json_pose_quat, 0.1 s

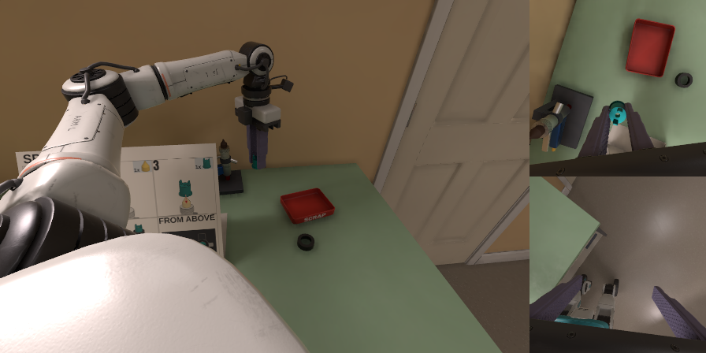R 410 -160 340, 0 0 -100, 0 -100 0, 128. L 420 537 166, 0 1 -100, 5 -100 -1, 27. Base. Head 55 36. Camera 120 72 516, 46 66 -59, 82 -57 0
{"right": {"position": [0.410, -0.160, 0.340], "rotation": [0.001, -1.000, 0.001, 0.000], "gripper": 0.128}, "left": {"position": [0.420, 0.537, 0.166], "rotation": [0.005, -1.000, -0.024, 0.001], "gripper": 0.027}, "base": [0.000, 0.000, 0.000], "head": [0.961, 0.629]}

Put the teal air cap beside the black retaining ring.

{"left": {"position": [0.405, 0.496, 0.136], "rotation": [-0.001, -1.000, -0.024, 0.001], "gripper": 0.000}, "head": [0.959, 0.629]}
